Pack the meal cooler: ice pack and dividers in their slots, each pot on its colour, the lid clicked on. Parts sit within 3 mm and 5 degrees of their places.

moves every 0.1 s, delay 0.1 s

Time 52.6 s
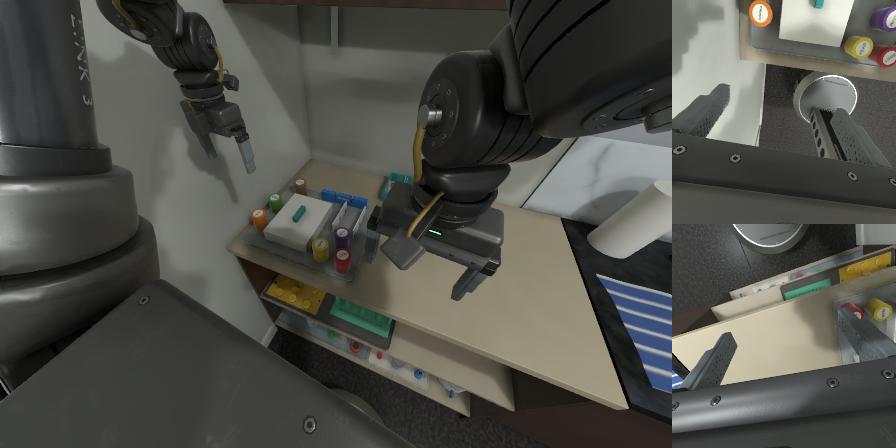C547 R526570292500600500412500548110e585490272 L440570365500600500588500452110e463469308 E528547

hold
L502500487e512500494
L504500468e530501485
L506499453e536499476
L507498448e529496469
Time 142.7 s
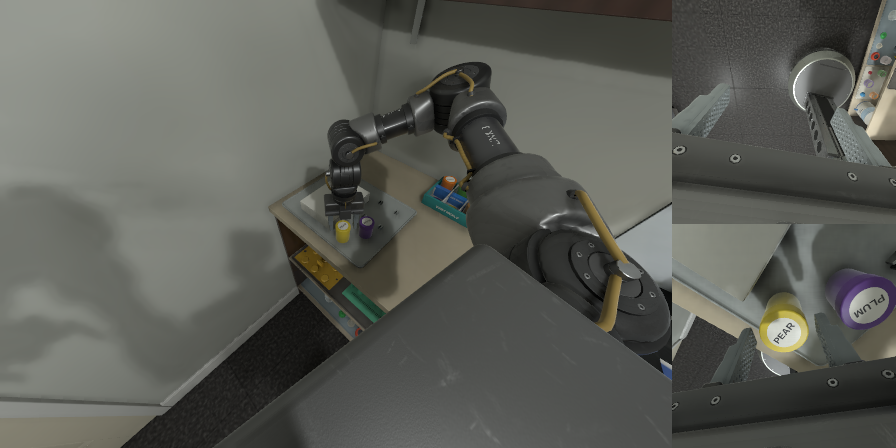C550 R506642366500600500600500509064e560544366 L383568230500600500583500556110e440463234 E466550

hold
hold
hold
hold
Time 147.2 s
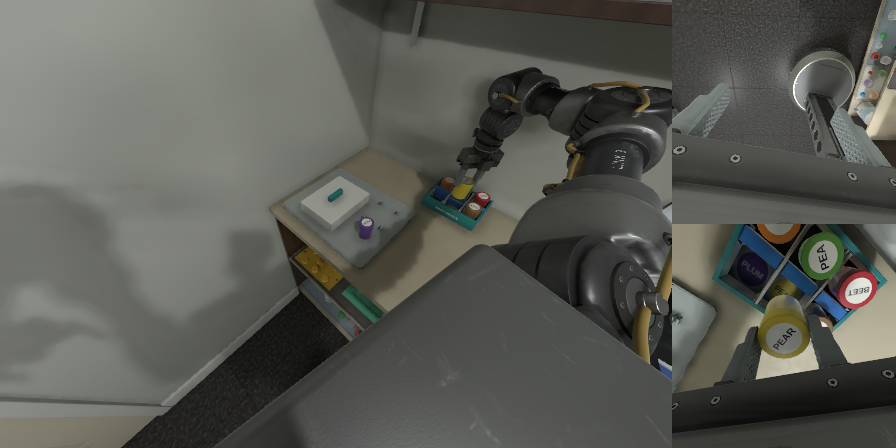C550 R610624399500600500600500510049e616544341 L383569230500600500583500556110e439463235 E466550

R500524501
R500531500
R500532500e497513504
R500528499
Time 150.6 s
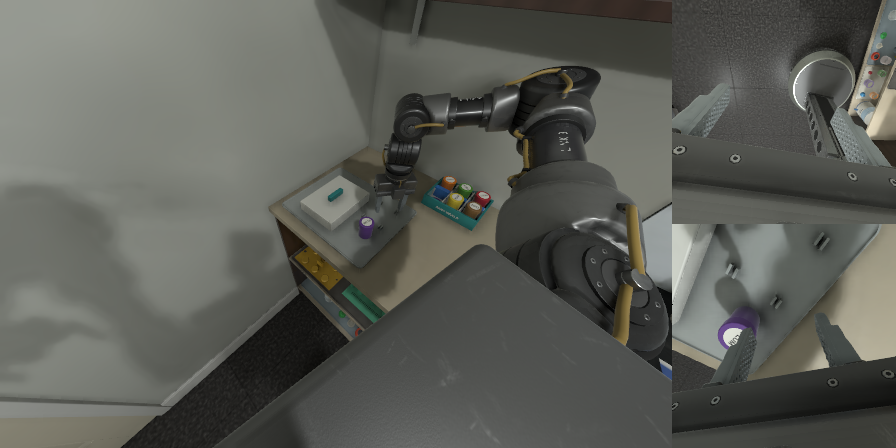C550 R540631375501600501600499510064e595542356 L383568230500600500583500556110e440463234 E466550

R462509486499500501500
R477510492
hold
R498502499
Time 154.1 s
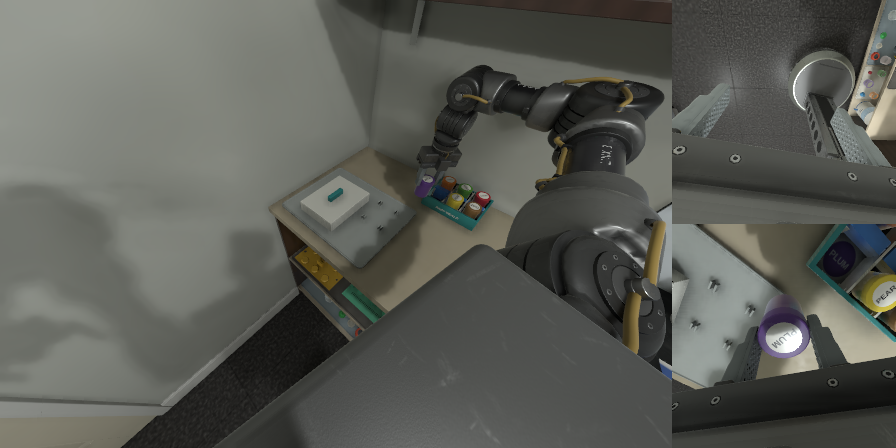C550 R576622398496600505599504509049e611544345 L383569230500600500583500556110e439463235 E466550

R548501527497500496500
R536504520498500497500
R522504513498500498500
R510502506
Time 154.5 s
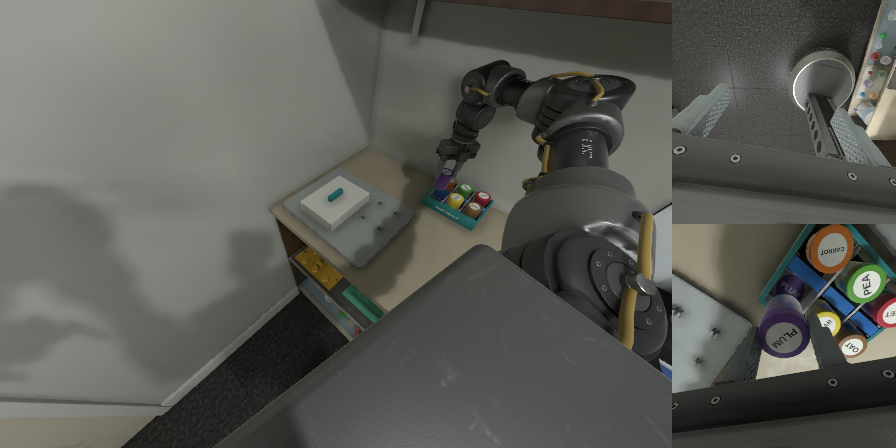C550 R597624409499600500600501509049e605543350 L383569230500600500583500556110e439463234 E466550

R502500502500500499500
hold
hold
R499512500
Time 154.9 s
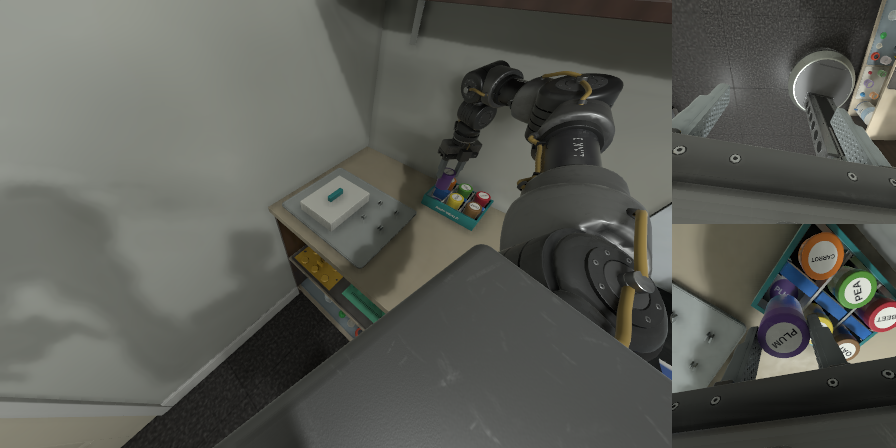C550 R598624410500600500600500509049e602543352 L383569230500600500583500556110e439463235 E466550

R499525500
R500532500e499510502
R500532500
R500528500
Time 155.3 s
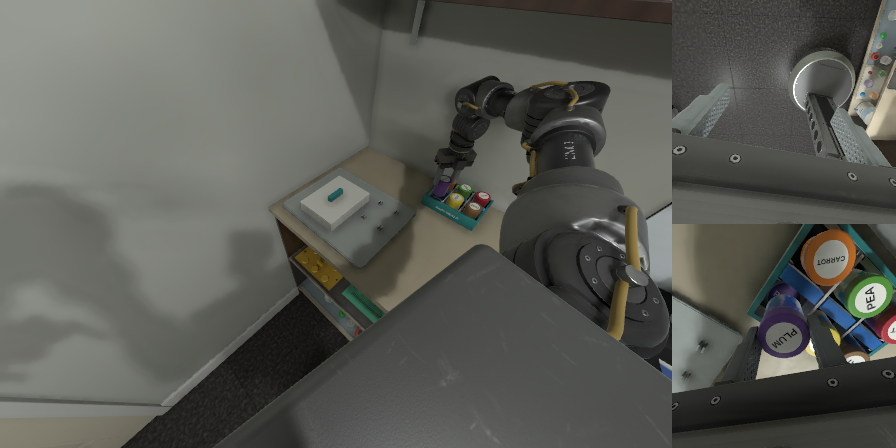C550 R598634410500600500600500509049e601547352 L383569230500600500583500556110e439463234 E466550

R500523500
R500517500
R500512499
R499506499
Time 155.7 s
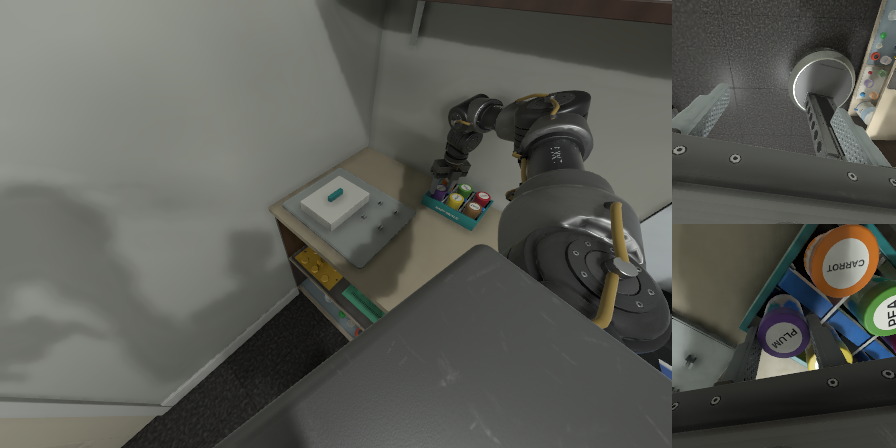C550 R598643410500600500600500509049e600551353 L383569230500600500583500556110e439463235 E466550

R500502499
hold
hold
R500500500500500500515
hold
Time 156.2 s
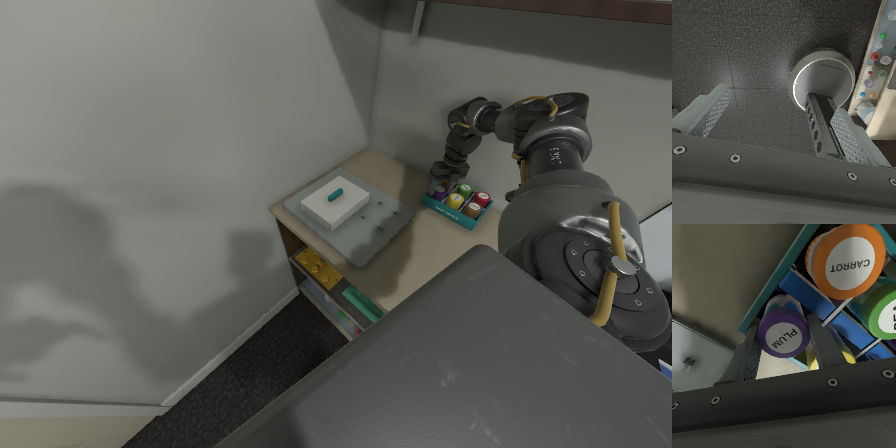C550 R598644410500600500600500509049e600552353 L383569230500600500583500556110e439463235 E466550

hold
hold
R500494500
R500483500
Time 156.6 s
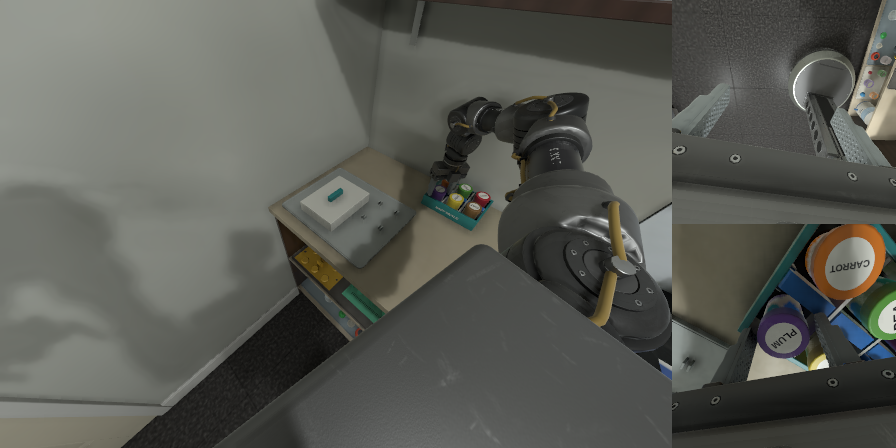C550 R598644410500600500600500509064e600552353 L383569230500600500583500556110e439463235 E466550

R496471499500501500500
R488462499500502500500
R472466498500506500500
R453479498500510500500
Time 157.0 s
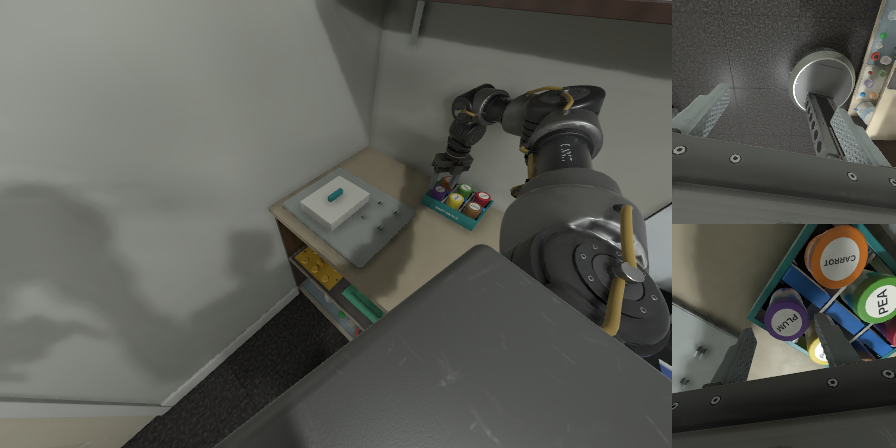C550 R596634410500600500600500508064e602547352 L383569230500600500583500556110e439463235 E466550

R440492497500514499500
R435498497499516500500e476493513
R435500497499518500500e472490514
R436499497500519500500e468493515
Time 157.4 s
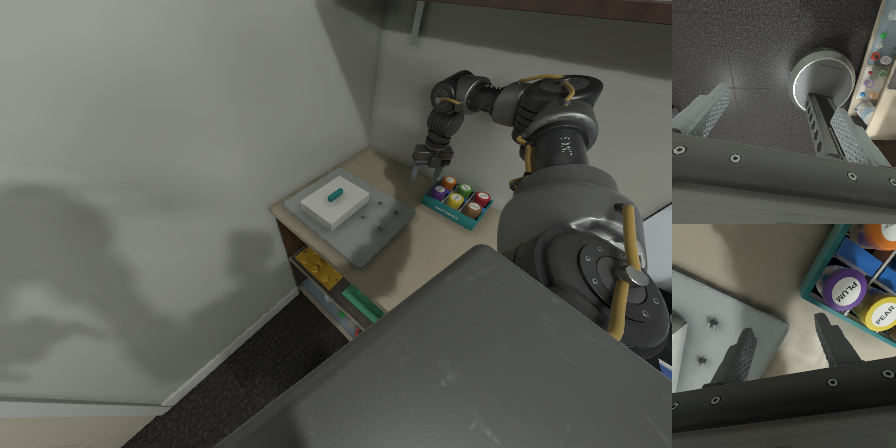C550 R575629409501600500600499490064e596544355 L383569230500600500583500556110e439463235 E466550

R437499496500520500500e465497515
R438500496500520501500e463495514
R437500497500520501500e460494513
R437500497500519500500
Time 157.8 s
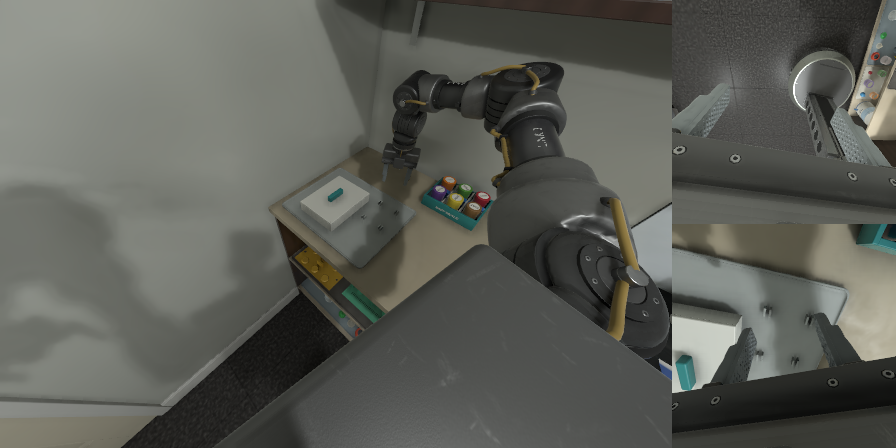C550 R549629408501600500593499464064e582542361 L383569230500600500583500556110e439463235 E466550

R435500496500519500500
R435500496500517500500e448498509
R436499497500515501500e446496506
R438499497500513501500
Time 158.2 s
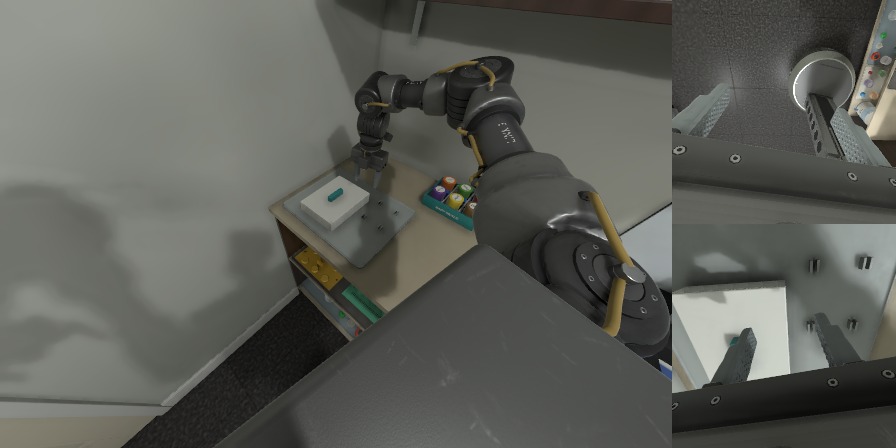C550 R524629407501600500581499441064e564541366 L383569230500600500583500556110e439463235 E466550

R447501497500509500500
R461504498500504500500
R476504499
R490503500
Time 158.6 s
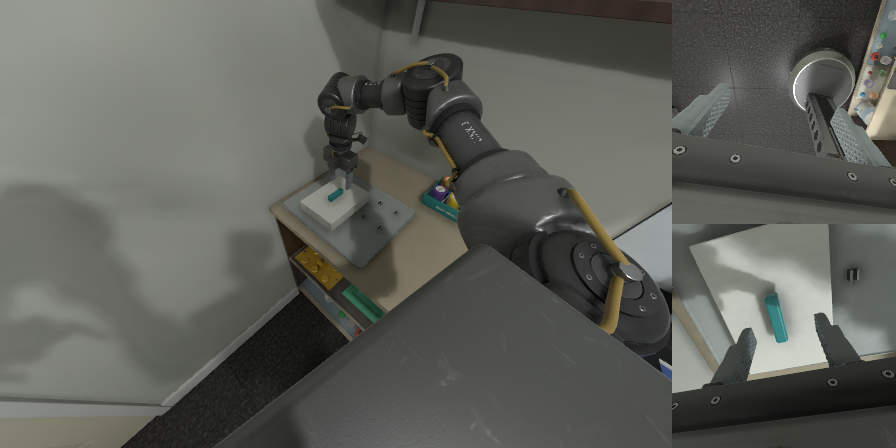C550 R503629406501600500573499431064e545541366 L383569230500600500583500556110e440463235 E466550

hold
hold
hold
R500511500500501500500
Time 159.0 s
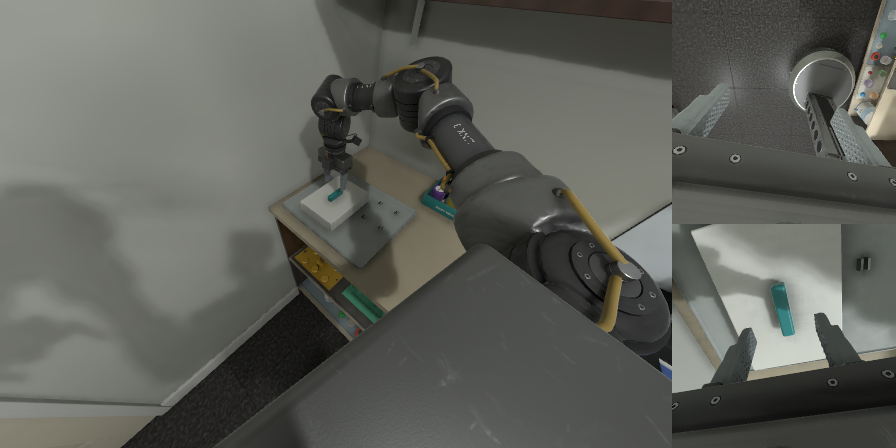C550 R500630406500600500573499431064e542542366 L383568230500600500583500556110e439463234 E466550

R500522500
R501529500
R500528500
R501524500
